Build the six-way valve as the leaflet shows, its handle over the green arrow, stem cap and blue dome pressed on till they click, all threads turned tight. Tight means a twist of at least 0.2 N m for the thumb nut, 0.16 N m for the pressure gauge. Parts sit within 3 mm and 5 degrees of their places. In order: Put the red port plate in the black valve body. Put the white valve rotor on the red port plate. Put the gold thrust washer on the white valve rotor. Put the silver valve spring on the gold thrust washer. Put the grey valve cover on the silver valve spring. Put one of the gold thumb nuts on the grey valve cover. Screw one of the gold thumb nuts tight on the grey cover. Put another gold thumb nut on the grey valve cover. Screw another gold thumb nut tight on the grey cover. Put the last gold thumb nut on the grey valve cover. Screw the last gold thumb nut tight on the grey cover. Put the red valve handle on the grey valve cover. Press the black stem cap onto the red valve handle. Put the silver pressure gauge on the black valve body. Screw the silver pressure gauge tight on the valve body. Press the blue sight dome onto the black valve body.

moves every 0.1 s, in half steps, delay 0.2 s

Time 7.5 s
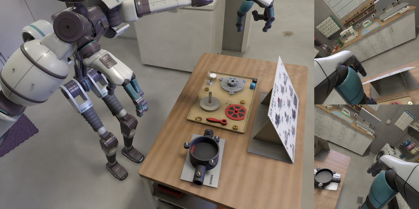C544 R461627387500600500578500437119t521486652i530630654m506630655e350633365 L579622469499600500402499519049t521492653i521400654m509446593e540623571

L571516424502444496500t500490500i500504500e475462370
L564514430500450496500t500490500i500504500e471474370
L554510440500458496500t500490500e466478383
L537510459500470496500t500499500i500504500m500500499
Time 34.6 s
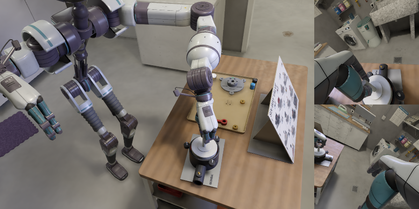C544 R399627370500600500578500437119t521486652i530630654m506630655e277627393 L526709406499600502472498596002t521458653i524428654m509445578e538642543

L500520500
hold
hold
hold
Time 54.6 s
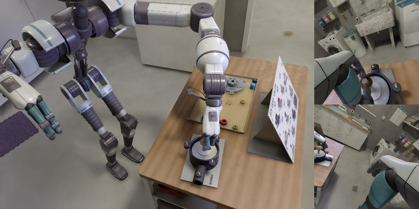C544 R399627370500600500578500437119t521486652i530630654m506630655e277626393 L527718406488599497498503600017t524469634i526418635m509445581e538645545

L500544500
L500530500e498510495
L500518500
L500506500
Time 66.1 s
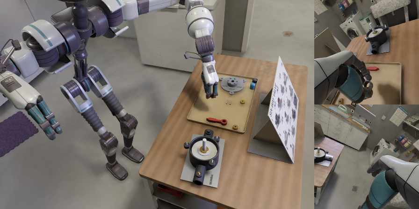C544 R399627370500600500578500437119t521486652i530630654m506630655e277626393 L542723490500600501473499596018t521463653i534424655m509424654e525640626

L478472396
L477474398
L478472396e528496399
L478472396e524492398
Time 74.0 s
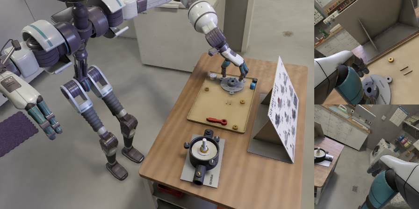C544 R399627370500600500578500437119t521486652i530630654m506630655e277627393 L581728528500600500407500537070t521487654i534397655m510397654e515639641

hold
hold
L498510495
L498522490501498498500
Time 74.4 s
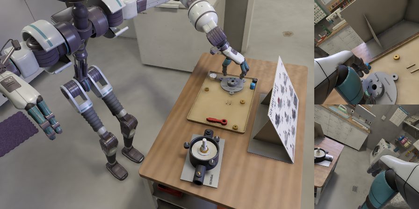C544 R399627370500600500578500437119t521486652i530630654m506630655e277626393 L584729533500600500406499533070t521487654i534397655m510397654e514639643

L498536490
L499542493
L499538497
L499528497
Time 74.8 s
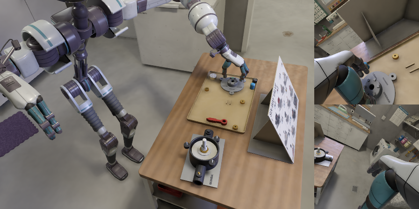C544 R399627370500600500578500437119t521486652i530630654m506630655e277626393 L584732531500600501405500533070t521487654i534397655m510397654e515640641

L500518500498500499500
L499514502
L500508500
hold
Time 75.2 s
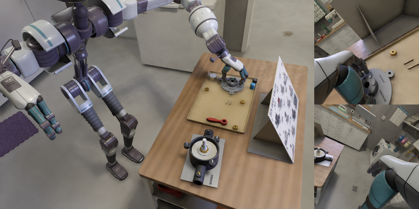C544 R399627370500600500578500437119t521486652i530630654m506630655e277627393 L583739531500600501405500533070t521487654i534397655m510397654e517642639

hold
hold
Lt500497500i500502500m500502500
Lt500493500i500505500m500505500
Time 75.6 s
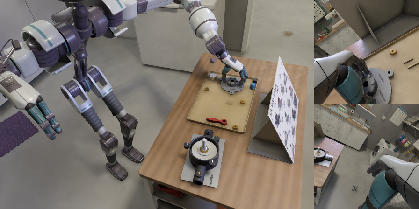C544 R399627370500600500578500437119t521486652i530630654m506630655e277627393 L583740531500600500405500533070t521487654i534397655m510397654e517642639

hold
Li500505500m500505500
Lt500497500i500505500m500505500
Lt500501500i500505500m500505500
Lt500502500i500505500m500505500
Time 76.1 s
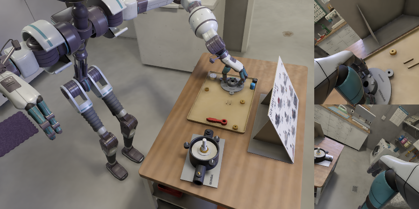C544 R399627370500600500578500437119t521486652i530630654m506630655e277627393 L583740531501600500405500533059t521481654i534402655m509402654e517642639

Li500505500m500505500
Li500506500m500505500
Lt500494499i499503499m500502499
Lt501482498i499507499m499506498
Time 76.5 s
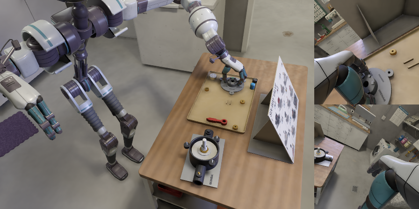C544 R399627370500600500578500437119t521486652i530630654m506630655e277627393 L583740531501600500405500533055t521482654i534407655m509407654e517642639

Lt502472495i498511498m499510497
Lt502470494i499513497m499512496
Lt502470494i498517497m500515496
hold
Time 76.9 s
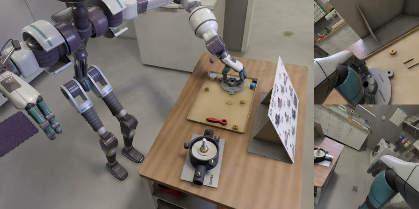C544 R399627370500600500578500437119t521486652i530630654m506630655e277627393 L583740531500600500405500533051t521480653i534409655m509409654e517642639

hold
Lt502470493
L499496502
L498486499
L497474494500502500500
L490466477500510500500
L479462458500516500500
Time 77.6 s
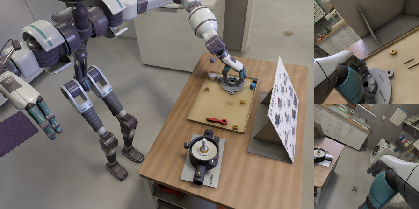C544 R399627370500600500578500437119t521486652i530630654m506630655e277627393 L583739531501600500405500533049t521479653i534410655m509410654e516642639

L469464434500524500500e517492477
L463466420502530501500
L457468410500534500500
L454468406499534502500
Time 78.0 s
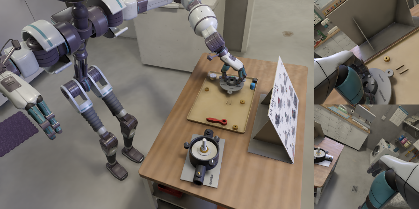C544 R399626370500600500578500437119t521486652i530630654m506630655e277626393 L580732523501600500409501542049t521479653i534410655m509410654e518641638

L452466405499536502500
L455464404500536500500e530492450
L454466406500536500500e531490444
L455466404499536502500e531490440
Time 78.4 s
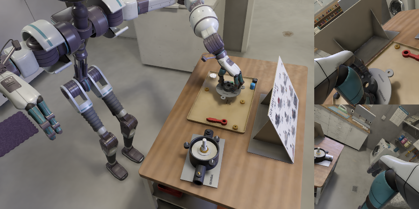C544 R399627370500600500578500437119t521486652i530630654m506630655e277626393 L571726504500600500422500563049t521479653i534410655m509410654e523641629

L453466403499536502500e530492439
L455466404497536501500e529490432
L455464404498536499500e528488429
L454464406498536499500e526488428
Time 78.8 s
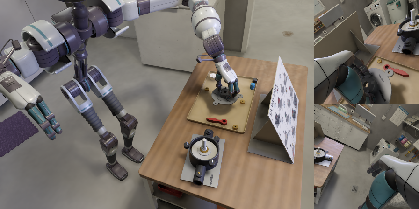C544 R399627370500600500578500437119t521486652i530630654m506630655e277627393 L562719484500600500441500581049t521479653i534410655m509410654e530639617

L452468405499536502500e526488421
L455466404499536502500
L455466404500536500500
L454466406500534500500
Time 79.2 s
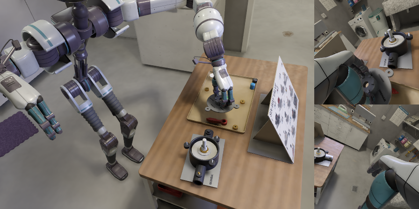C544 R399627370500600500578500437119t521486652i530630654m506630655e277627393 L554713467501600500461500592049t521479653i534410655m509410654e536636602

L455464404497534501500e514488408
L455466404497536501500e511488406
L455466404498536499500e507494404
L452472405500536500500e503502400
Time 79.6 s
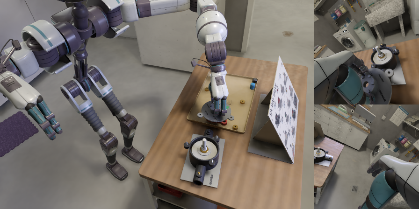C544 R399627370500600500578500437119t521486652i530630654m506630655e277627393 L544706445500600500488500599049t521479653i534410655m509410654e540634583

L452480403500536500500e498506395
L454486402497536501500e494512391
L459496411497532501500e491518401
L463498424498528499500e488518415
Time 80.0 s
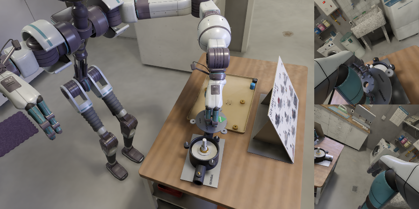C544 R399626370500600500578500437119t521486652i530630654m506630655e277626393 L534700424500600500515500599049t521479653i534410655m509410654e541634563

L472500445498520499500e489514435
L481500463498514499500
L493500483
L497500496500502500500t501470494i499516496
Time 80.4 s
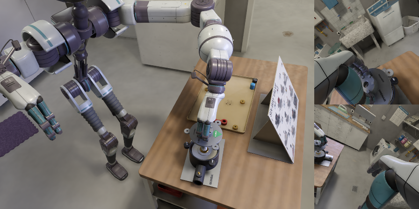C544 R399627370500600500578500437119t521486652i530630654m506630655e277626393 L527700408500600499535501594049t521479653i534410655m509410654e539637545

hold
hold
L500510500501502503500
L498522499501504503500
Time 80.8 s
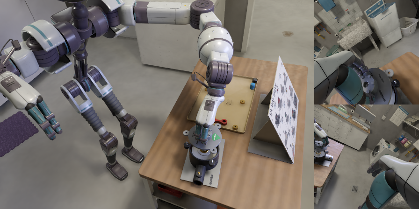C544 R399627370500600500578500437119t521486652i530630654m506630655e277626393 L526700406500600499537501593049t521479653i535410655m509410654e538638542

L499532497501504503500
L501532498501502503500
L502526501
L499518502
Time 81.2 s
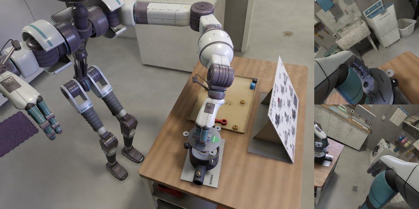C544 R399627370500600500578500437119t521486652i530630654m506630655e277626393 L526704406499600500539501592049t520480653i535411655m509410654e538641541

L500512500e499500497
L498516499e499502497
L498528499e499510497
L499538502e498518499
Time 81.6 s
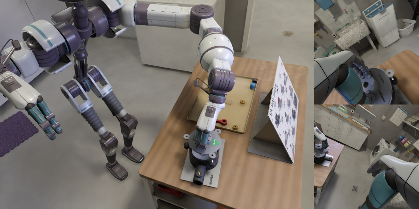C544 R399627370500600500578500437119t521486652i530630654m506630655e277626393 L526708406498600500539501592049t520480653i535411655m509410654e538644541

L502534501e498516499
L502526501t504469493i497515496
L499524502
L499526502
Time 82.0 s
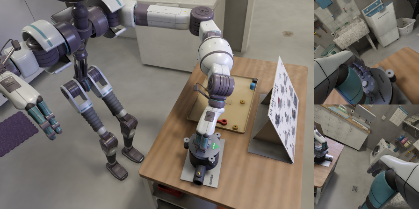C544 R399627370500600500578500437119t521486652i530630654m506630655e277626393 L526714406498600500539501592049t520480653i535411655m509410654e537646540

L500526500
L501512498
L500504500
hold
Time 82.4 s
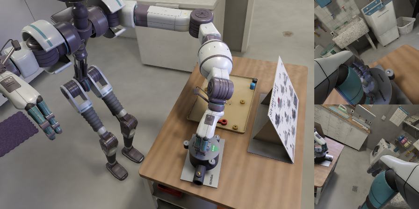C544 R399627370500600500578500437119t521486652i530630654m506630655e277626393 L526719406498600500539501592049t521479653i534410655m509410654e537649540

hold
hold
Lt501477496i499512497m499511497
Lt500492499i500504499m500504499
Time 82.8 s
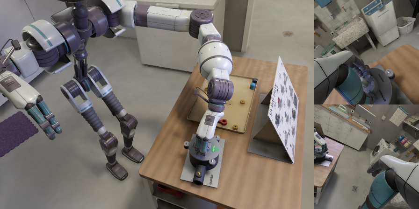C544 R399627370500600500578500437119t521486652i530630654m506630655e277626393 L526720406498600500539501592049t522479653i534410655m509410654e537649540

L500500500t500501500i500499500m500499500
hold
Li500499500m500499500
L500498500t500501500m500499500
Lt500502500i500497500m500497500
L500496500t500506500i499492500m500492500
L500484500i499491500m500492500
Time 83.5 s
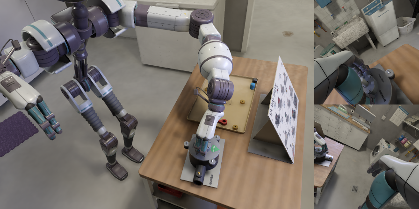C544 R399627370500600500578500437119t521486652i530630654m506630655e277626393 L526720406498600500539501592054t522482653i534408655m509408654e537649540

L502468501t500502500i500494500
L504448505500496500500t500499500i500498500e506466510
L511438513500490500500t500498500
L523436521501478498500
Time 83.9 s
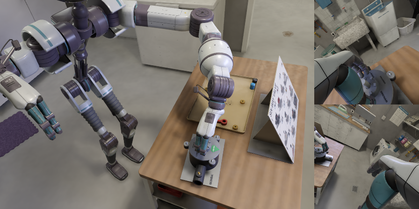C544 R399627370500600500578500437119t521486652i530630654m506630655e277626393 L526715406498600500539501592067t521487653i534399655m509400654e537648540

L533452533503466499500t500499500
L542476540502458501500
L547502547500452500500e511468562
L557528555501442498500e509472565
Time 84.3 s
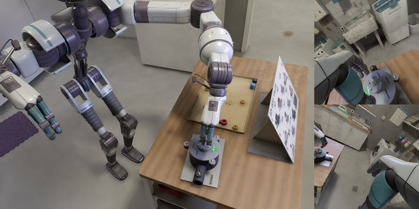C544 R399627370500600500578500437119t521486652i530630654m506630655e277626393 L531704411498600500522500598065t522485653i534399655m509399654e539639547

L563540560501434498500e506482562
L569552567500428500500e504500561
L572554569501426498500
L573556572501426498500
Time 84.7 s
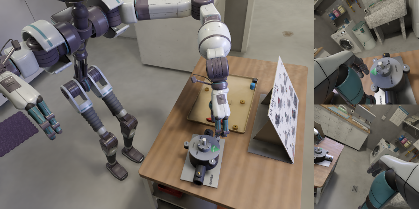C544 R399627370500600500578500437119t521486652i530630654m506630655e277626393 L543710423498600500479500598065t522485653i534399655m509399654e541634559

L572554569501426498500
L572556569504424497500e499528524
L571554567504426497500e498524512
L563548560502434496500e498524504
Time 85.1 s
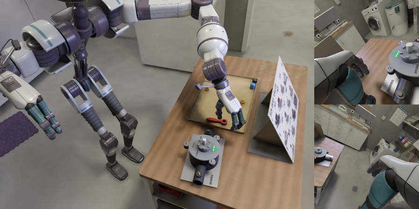C544 R399627370500600500578500437119t521486652i530630654m506630655e277626393 L557721438498600499433499574065t522485653i534399655m509399654e541638570

L553542550502446496500e498524499
L536536535504464497500e499516493
L519528519503480499500e499514493
L507518508
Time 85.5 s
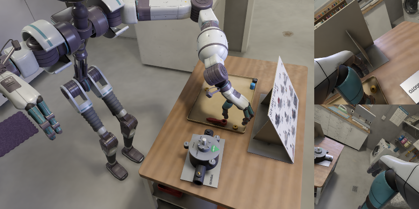C544 R399627370500600500578500437119t521486652i530630654m506630655e277626393 L570730449499600499408500539065t522485653i534399655m509399654e540643572

L501508503501496498500
hold
hold
L499506497502498501500t500498500i500502500m500502500
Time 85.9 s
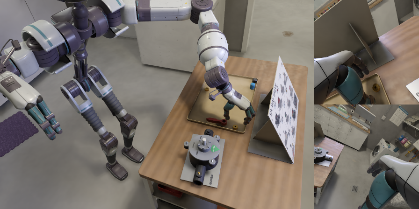C544 R399627370500600500578500437119t521486652i530630654m506630655e277627393 L571733451500600499406500533065t522485653i534399655m509399654e540645572

L499512493502496501500t500495500i500505500m500505500
L498516490500494500500t500491500i500508500m500509500
L496516491501492498500t500489500i500510500m500510500
L497516494501492498500t500499500i500503500m500502500
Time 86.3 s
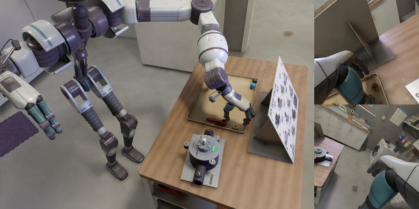C544 R399627370500600500578500437119t521486652i530630654m506630655e277626393 L571734450500600500405499531062t522483653i533401655m509401654e540646570

L497516494500494500500t500494499i500504499m500503499
L498520495500496500500t500501500i500502500m500502500
L497524496500496500500t500497500i500505500m500505500
L499524497t500497500
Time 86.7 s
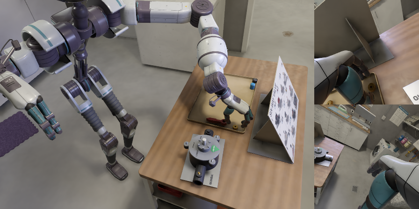C544 R399627370500600500578500437119t521486652i530630654m506630655e277627393 L570738449500600500404500526045t522475653i533409654m509409654e540648567

L500522500t500499500i501500500m500501500e499504493
L502518501t500489498i500504499m500505499
L500514500t499500500i500501500m500501500
L500508500t500499500
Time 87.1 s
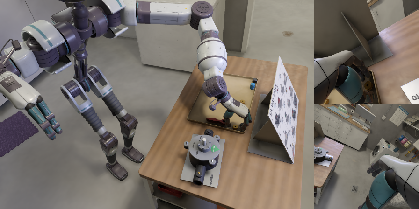C544 R399627370500600500578500437119t521486652i530630654m506630655e277627393 L570743448500600500403500525040t522472653i534412654m509413654e540651565

Lt501494499i499504499m500503499
Lt500500501i500499500m500498501
Li500499500m500497501
hold
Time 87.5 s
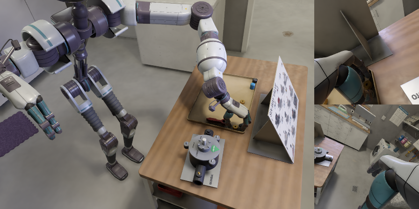C544 R399627370500600500578500437119t521486652i530630654m506630655e277626393 L570744448500600500403500525030t522467652i533416654m509417653e540651565

Lt500502500m500495502
Lt500496500i500502501m500501501
Lt500494500i500503501m500503501
Li500504500m500505500
Lt500495500i500506500m500505500
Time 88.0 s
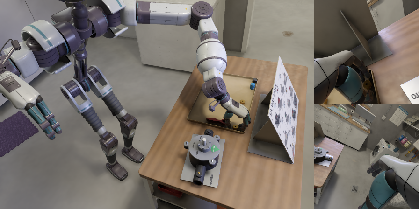C544 R399627370500600500578500437119t521486652i530630654m506630655e277626393 L570744448500600500403500525034t521469653i534414654m509416654e540651565

Lt500494500i500506500m500505500
Li500506500m500505500
Lt500494500i500506500m500505500
Lt500498499i500506500m500501500
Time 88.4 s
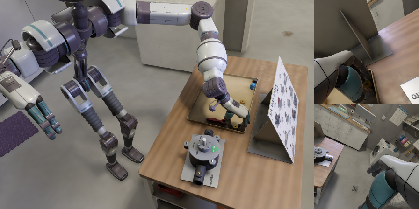C544 R399627370500600500578500437119t521486652i530630654m506630655e277626393 L570744448500600500403500525022t521464654i534420655m509422655e540651565

Lt500494498i500502499m500502499
Lt501489497i499503498m500504498
Lt501485496i499504498m500506497
L500502500t501487497m500505498
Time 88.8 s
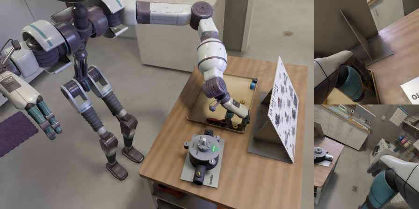C544 R399627370500600500578500437119t521486652i530630654m506630655e277626393 L570744448500600500403500525019t521463654i534425656m509424655e540651565

Lt501487497
Li499506499m500506498
Lt501485496i499506498
Li499507498m499507497
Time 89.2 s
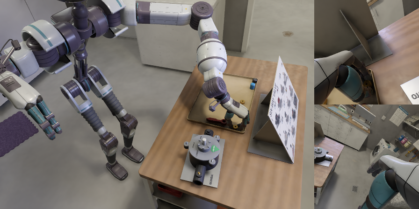C544 R399627370500600500578500437119t521486652i530630654m506630655e277626393 L570744448500600500403500525017t521461654i534424655m509425655e540651565

hold
L501494498t502485496i499506498
L501482498
L493464496
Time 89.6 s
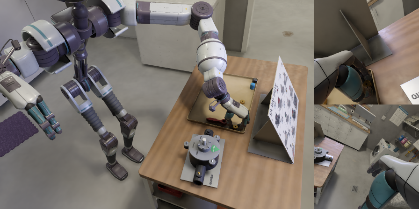C544 R399627370500600500578500437119t521486652i530630654m506630655e277626393 L570744448500600500403500525016t521461654i534425655m509425655e540651565

L481446490500496500500
L461440480500492500500e502474479
L441448467502488501500e501476460
L424454456502486501500e497484444
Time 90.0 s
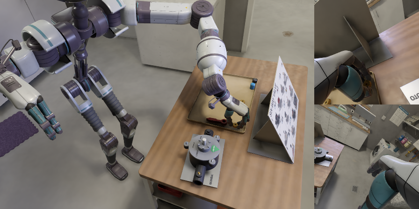C544 R399627370500600500578500437119t521486652i530630654m506630655e277626393 L569738448500600500403500524016t521461654i534424655m509425654e540649565

L415456451502484501500e496488435
L411452449502484501500e493488427
L411454451503482499500e490488420
L410452448503482499500e486488418
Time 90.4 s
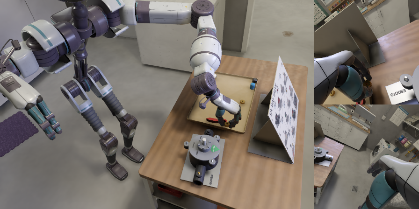C544 R399627370500600500578500437119t521486652i530630654m506630655e277626393 L555727439500600500401500515016t522461654i534424655m509425654e540645556

L410454448502482501500e482488414
L408460447502482501500e478492412
L406462446502482501500e473494409
L410470448502484501500e469500409
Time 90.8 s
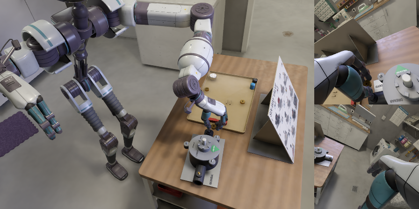C544 R399627370500600500578500437119t521486652i530630654m506630655e277627393 L537718429500600500400500502016t522461654i534424655m509425654e538643540

L418476455502484501500e470492419
L428490460502486501500e470472423
L437504465502488501500e468454427
L450514471500490500500e471460440
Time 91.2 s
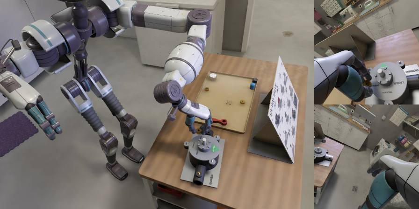C544 R399627370500600500578500437119t521486652i530630654m506630655e277626393 L521712420499600500400499491016t522461654i534424655m509425654e532642523

L463516481500492500500e478484457
L477512488
L492504494
hold
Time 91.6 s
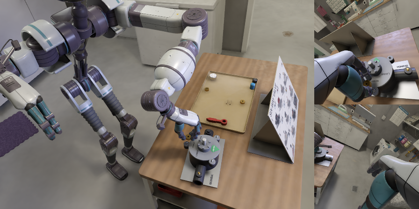C544 R399627370500600500578500437119t521486652i530630654m506630655e277626393 L509713413499600500401499483016t522461654i534424655m509425654e527635510

hold
hold
L497508501
L496516503
